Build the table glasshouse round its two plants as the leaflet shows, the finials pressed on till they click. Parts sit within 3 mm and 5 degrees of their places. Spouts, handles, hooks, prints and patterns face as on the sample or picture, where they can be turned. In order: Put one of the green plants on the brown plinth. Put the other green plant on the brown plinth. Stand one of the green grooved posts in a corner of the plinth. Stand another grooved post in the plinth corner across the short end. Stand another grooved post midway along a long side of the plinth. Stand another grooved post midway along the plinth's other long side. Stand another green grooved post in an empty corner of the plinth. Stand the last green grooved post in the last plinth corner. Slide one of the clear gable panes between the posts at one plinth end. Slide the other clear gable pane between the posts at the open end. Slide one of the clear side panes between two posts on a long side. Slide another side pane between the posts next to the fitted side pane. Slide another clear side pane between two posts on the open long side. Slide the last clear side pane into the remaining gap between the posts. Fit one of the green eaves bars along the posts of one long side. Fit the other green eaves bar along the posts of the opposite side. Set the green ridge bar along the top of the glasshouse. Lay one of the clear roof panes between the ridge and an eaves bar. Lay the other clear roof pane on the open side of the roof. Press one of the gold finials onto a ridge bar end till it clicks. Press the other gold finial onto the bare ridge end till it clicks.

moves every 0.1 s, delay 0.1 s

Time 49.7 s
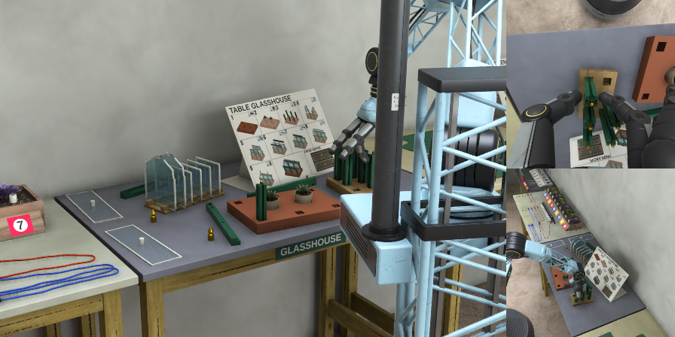C518 R589667795493600496409492459029t500472676i530625657m500525678r470625657e630526715

Rt500509500m500495500
Rt500504500m500495500
Rt500504500m500495500
Rt500505498i500499501m500490496r500499501
Rt500518492i500493506m500472486r500494506
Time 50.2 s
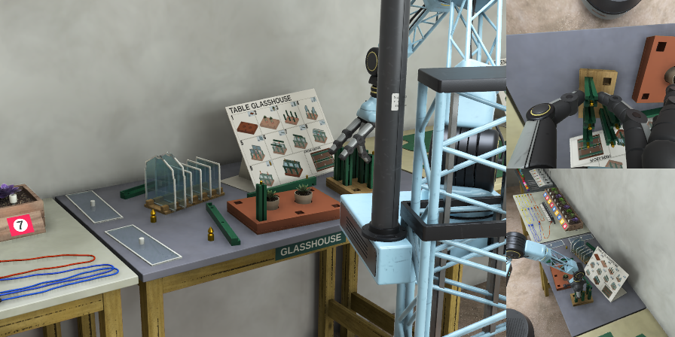C518 R589667795493600496409492459018t500478676i530625657m500520679r470625657e630526715

Rt500529485m500457474r500493506
R500497500t500532483i500492506m500454471r500493506
R500491500i500492506m500454471r500492506
R499483500i500492506r500492506
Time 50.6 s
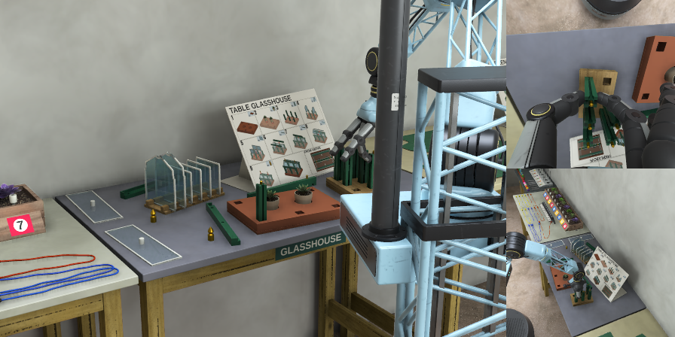C518 R589667795493600496409492459014t500480674i530618662m500518677r470619662e630525715

R498475499i500492505r500492506
R487472496i500492505r500492505
R470474490i500492505r500492505
R454481486i500492505
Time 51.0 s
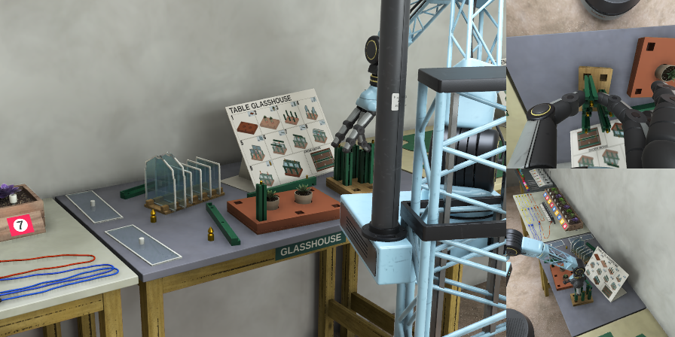C518 R587657794493600497409492459014t500481674i530608669m500518677r470609669e629521710

R448489483i500492505r500494503
R446496483500499500500
R446499483
R445500482r500496502
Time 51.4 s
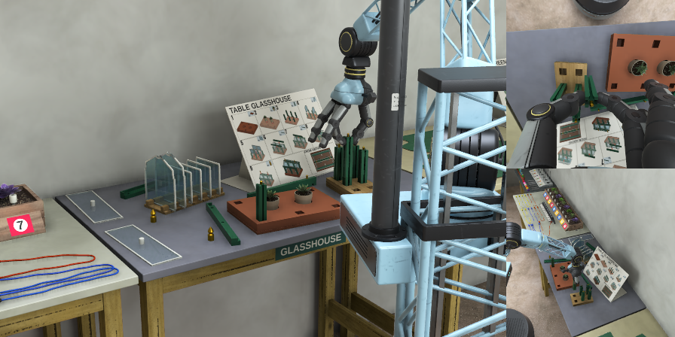C518 R566652787494600497409493458014t500481674i530599675m500518677r470601674e619518708

R445501482
R445501482r500496502
R446501483500499501500
R446500483
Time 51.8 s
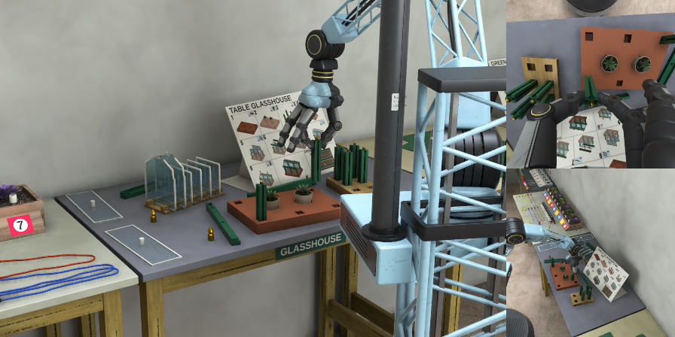C518 R542652779494600497409493458014t500481674i530598675m500518677r470597675e608518709

R446500483
R445501482
R445501482e475508508
R447502483500499501500e475510508
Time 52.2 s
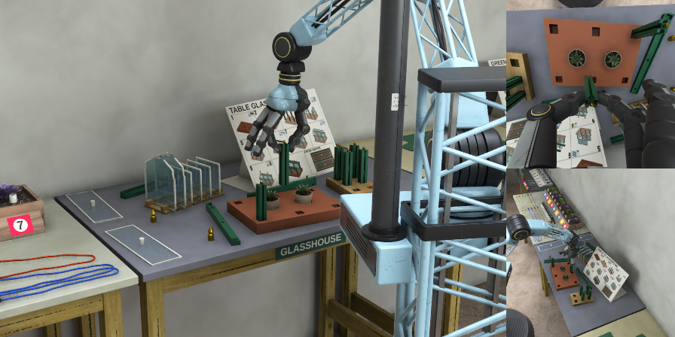C518 R519653772494600497410493457014t500481674i530598675m500518677r470596676e597520710

R449504483
R454507485
R463510488
R476512492
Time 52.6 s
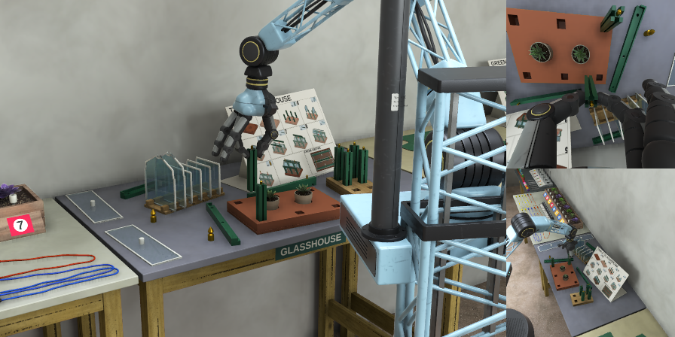C518 R497654764493600497410493457014t500481674i530598675m500518677r470596676e585525713

R487511496
R495508498
hold
hold
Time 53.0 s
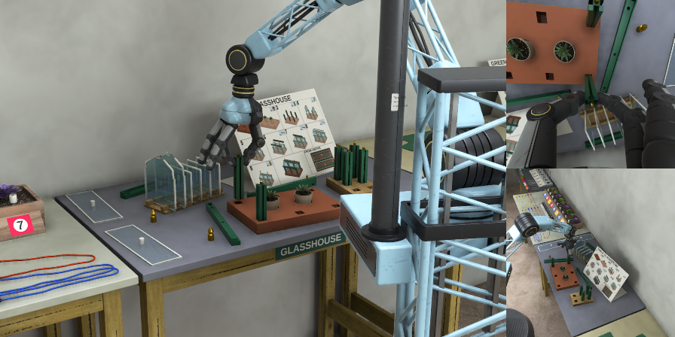C518 R490659762493600497410492457014t500481674i530598675m500518677r470596676e579528715

hold
hold
hold
R500502500
R499505500
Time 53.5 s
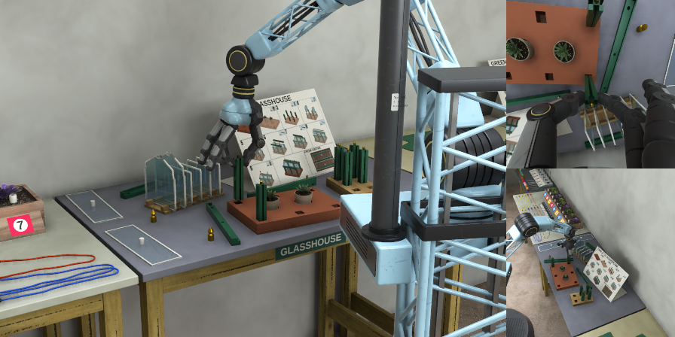C518 R490659762493600497410492457014t500481674i530598675m500518677r470596676e579528715

R499506500
R500506500
R500507499
R500509500
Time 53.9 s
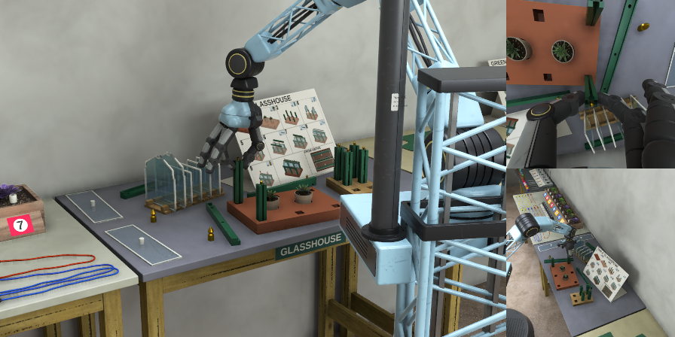C518 R490662762493600497410492457014t500481674i530598675m500518677r470596676e579529716

R500510500
R500512500
R500514500
R501515500
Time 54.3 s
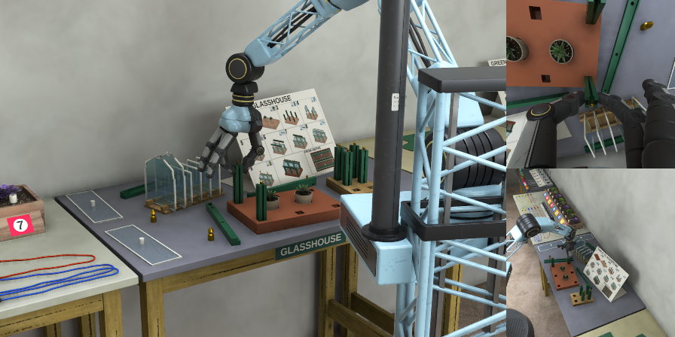C518 R490665762493600497410492457013t500481674i530598675m500518677r470596676e578530718

R501513500
R501511500
R501511500
hold
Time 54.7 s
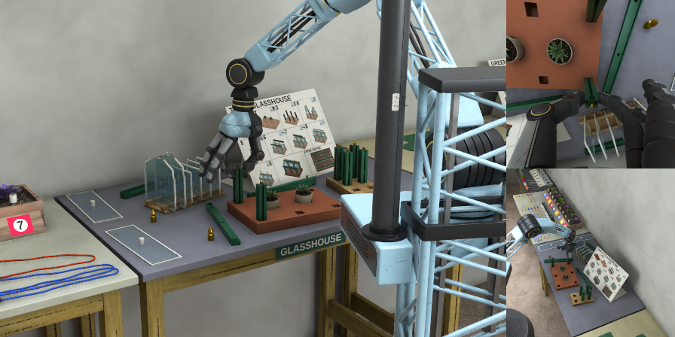C518 R490668762492600497410492456013t500481674i530598675m500518677r470596676e577532719

hold
R501506500t500515494m500474489r500499500
R500502499t500499500m500499500r500501500
R500501499m500499500r500501500
R500501499500500499500m500499500
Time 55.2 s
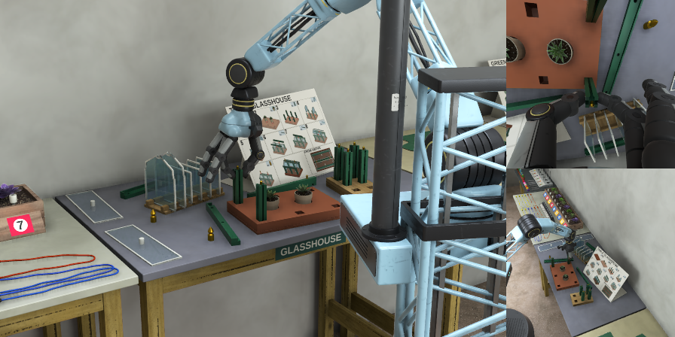C518 R490668762493600497410492456016t500480674i530598675m500519677r470597676e577531718

R500496500t500500499m500500499r500499500
R501489500
R502475501t500498500m500502500
R505465503t500497500m500502500
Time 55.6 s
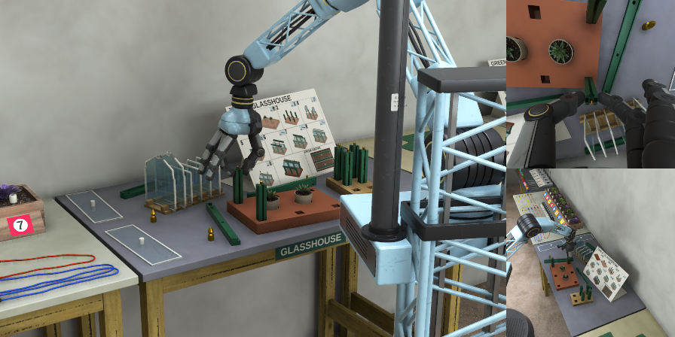C518 R490665762493600497410493456019t500479674i530598675m500521677r470596676e577531718

R519467512500501500500i500503498m500503500r500504498
R534477523t500497501i500514491r500516491
R544487530499501499500t500497502i500516490m500502501r500517490
R546494531t500497502i500516489r500516490
